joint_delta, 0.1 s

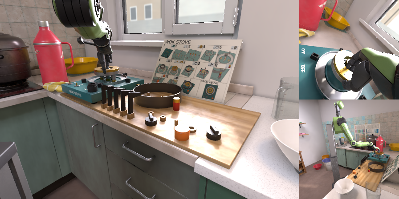R joints 19 1 67 -42 1, 617 -172 934, 13 -2 -99, 99 -1 13, 34, tips 16 24 123, 24 73 125, 7 73 125, -10 43 56. Torso joints 932. Base. Camera -286 -295 1097, 93 -10 -35, -12 -99 -2

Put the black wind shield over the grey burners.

R497500525479500501t500498500i500499500m500498500r500499502 B500500500
